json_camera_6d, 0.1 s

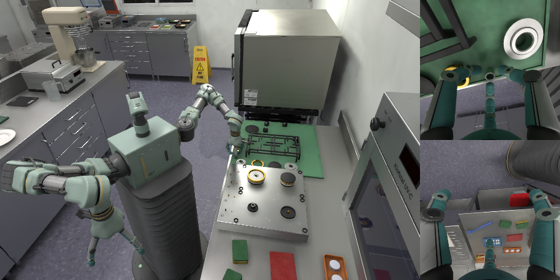R -284 319 812, 5 80 60, 73 -44 53, 142, tips 0 -82 147, 71 41 147, -71 41 147. L 155 85 1628, 5 80 60, 0 60 -80, 35, tips 0 26 146, 22 -13 146, -22 -13 146. Base. Camera 1080, -5 -80 -60
{"right": {"position": [-0.284, 0.319, 0.812], "rotation": [-0.683, -0.411, 0.603, 0.728, -0.438, 0.527], "gripper": 0.142, "thumb": [0.000, -0.082, 0.147], "index": [0.071, 0.041, 0.147], "middle": [-0.071, 0.041, 0.147]}, "left": {"position": [0.155, 0.085, 1.628], "rotation": [0.999, -0.040, -0.027, 0.002, 0.601, -0.800], "gripper": 0.035, "thumb": [0.000, 0.026, 0.146], "index": [0.022, -0.013, 0.146], "middle": [-0.022, -0.013, 0.146]}, "base": [0.000, 0.000, 0.000]}

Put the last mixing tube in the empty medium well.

{"right": {"position": [-0.284, 0.319, 0.812], "rotation": [-0.683, -0.410, 0.604, 0.728, -0.438, 0.527], "gripper": 0.142, "thumb": [0.000, -0.082, 0.147], "index": [0.071, 0.041, 0.147], "middle": [-0.071, 0.041, 0.147]}, "left": {"position": [0.155, 0.088, 1.630], "rotation": [0.999, -0.040, -0.028, 0.002, 0.600, -0.800], "gripper": 0.035, "thumb": [0.000, 0.026, 0.146], "index": [0.022, -0.013, 0.146], "middle": [-0.023, -0.013, 0.146]}, "base": [0.000, 0.000, 0.000]}
